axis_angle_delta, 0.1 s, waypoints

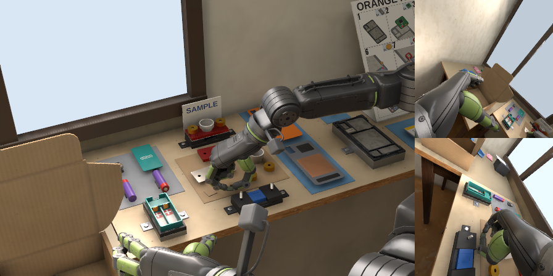R 548 35 19, 1 1 -100, 67 75 2, 3, tips 18 34 106, 19 58 108, 7 44 65, -10 42 58, -22 41 52. L 275 405 289, 76 -53 -38, -60 -79 -9, 96, tips 15 12 123, 21 -106 124, 4 -106 125, -13 -107 122, -28 -104 102. Base. Camera -271 795 900, 63 -54 -56, -67 -74 -4

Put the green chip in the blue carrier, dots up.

right position: -0.6 -0.3 0.7; rotation: 0.04 0.02 -1.00 9.0; gripper: 0.0; thumb: 0.0 0.3 -0.2; index: 0.0 -0.4 -0.2; middle: 0.0 0.0 0.0; ring: 0.0 0.0 0.0; little: 0.1 -0.1 0.1
left position: 0.0 0.0 0.0
base: 0.0 0.0 0.0
